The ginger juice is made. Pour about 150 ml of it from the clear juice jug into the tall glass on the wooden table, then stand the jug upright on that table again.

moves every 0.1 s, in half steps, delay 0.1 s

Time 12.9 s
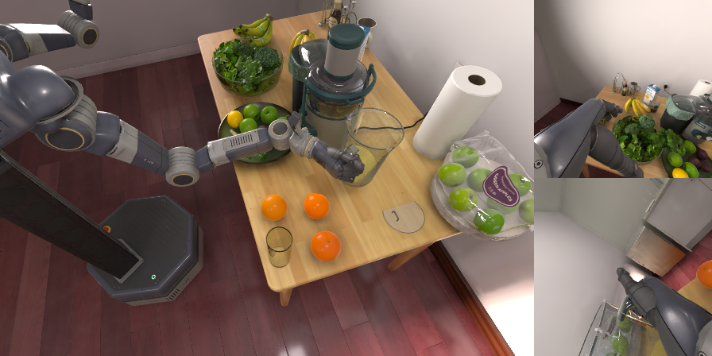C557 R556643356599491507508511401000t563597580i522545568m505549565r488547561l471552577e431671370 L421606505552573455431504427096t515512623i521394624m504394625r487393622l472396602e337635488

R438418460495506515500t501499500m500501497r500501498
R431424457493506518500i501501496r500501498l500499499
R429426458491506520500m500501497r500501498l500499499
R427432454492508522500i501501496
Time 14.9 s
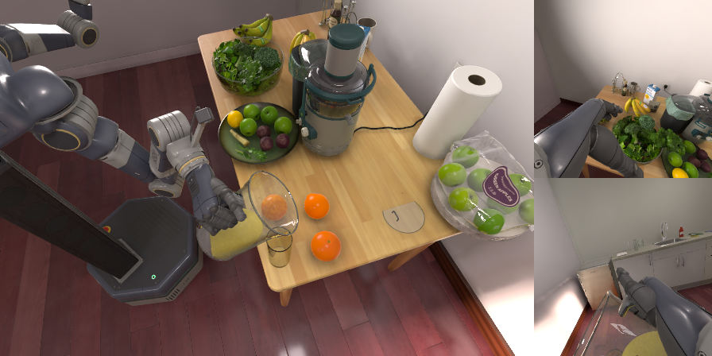C557 R485630309577558475487476404000t565596579i522544563m505547560r487545558l471548573e419678364 L421606504552573455431504427096t515512623i521394624m504394625r487393622l472396602e337635488

R468522481498504513500l500499498
R471518483498504511500
R475514484497502509500
R477514486497502509500i501500497r500501497l500499498
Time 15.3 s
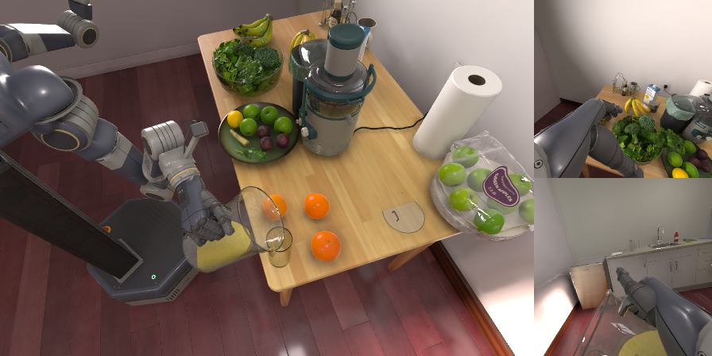C557 R479636305573563472487473405000t565596579i522544563m505547560r487545557l471547571e413681363 L421606505552573455431504427096t515512623i521394624m504394625r487393622l472396602e337635488

R480510489
R484506493499502506500
R489504494m500501497l500500498
R491502497501500504500
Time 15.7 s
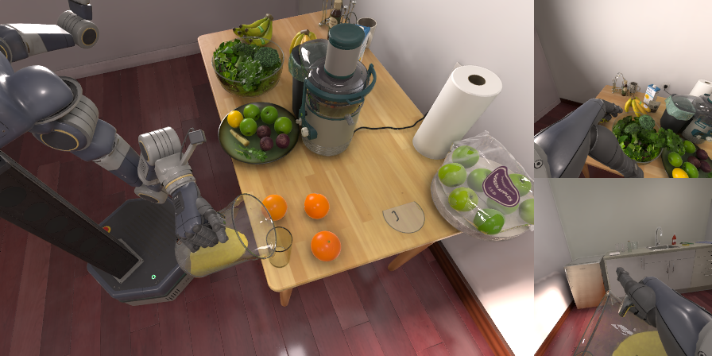C557 R476638303570565471487471405000t565596579i522544563m505547560r488545557l471546569e410682362 L421606505552573455431504427096t515512623i521394624m504394625r487393622l472396602e337635488

R491498497
Rl500500499
Rl500500499
hold
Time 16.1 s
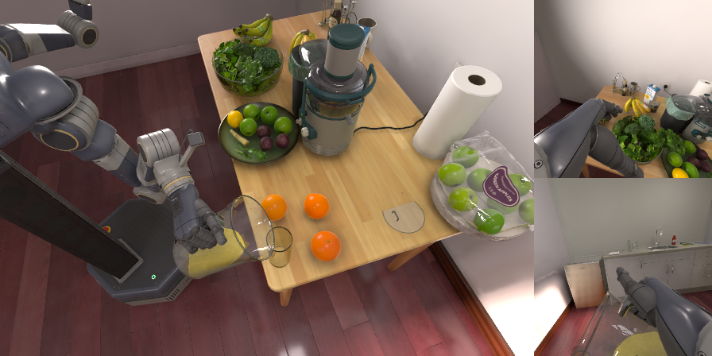C557 R475639303570565471487471405000t565596579i522544563m505547560r488545557l471547567e409682362 L421606505552573455431504427096t515512623i521394624m504394625r487393622l472396602e337635488

Rl500500499
Rl500500499
hold
R496498501l500500499
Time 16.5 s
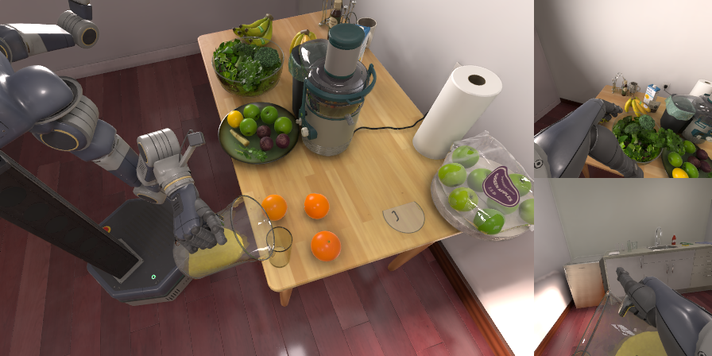C557 R476639303570565471487471405000t565596579i522544563m505547560r488545557l471547566e409682362 L421606505552573455431504427096t515512623i521394624m504394625r487393622l472396602e337635488

Rl500500499
hold
Rl500500499
Rl500500499
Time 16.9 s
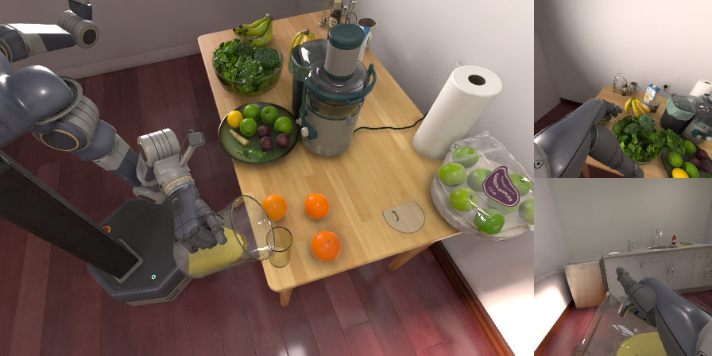C557 R476639303570565471487471405000t565596579i522544563m505547560r488544557l471547565e409682362 L421606505552573455431504427096t515512623i521394624m504394625r487393622l472396602e337635488

hold
Rl500500499
Rl500500499
hold
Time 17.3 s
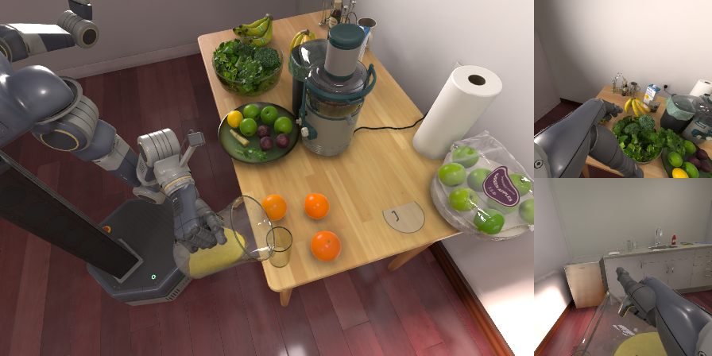C557 R476639303570565471487471405000t565596579i522544563m505547560r488544557l471547564e409682362 L421606505552573455431504427096t515512623i521394624m504394625r487393622l472396602e337635488

Rl500500499
R496496501500500502500l500500499
hold
Rl500500499
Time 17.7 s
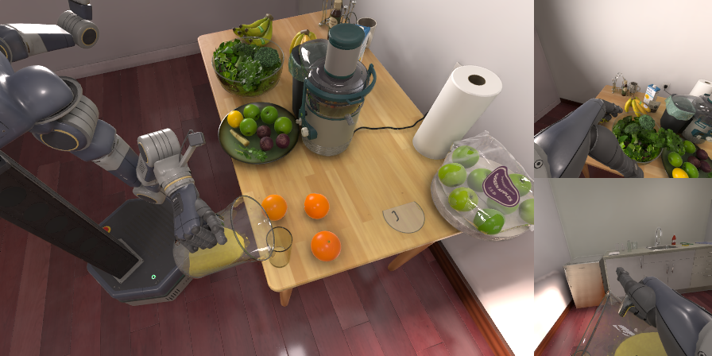C557 R476639303570565471487471405000t565596579i522544563m505547560r488544557l471547563e409682362 L421606505552573455431504427096t515512623i521394624m504394625r487393622l472396602e337635488

Rl500500499
hold
Rl500500499
Rl500500499
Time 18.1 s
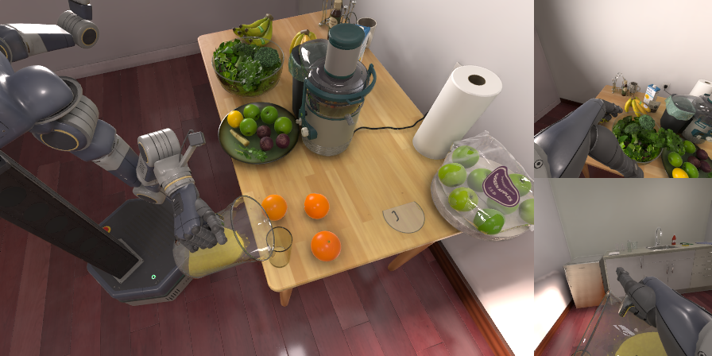C557 R476639303570565471487471405000t565596579i522544563m505547560r488544557l471547562e409682362 L421606505552573455431504427096t515512623i521394624m504394625r487393622l472396602e337635488

hold
Rl500500499
Ri500501497l500500499
hold
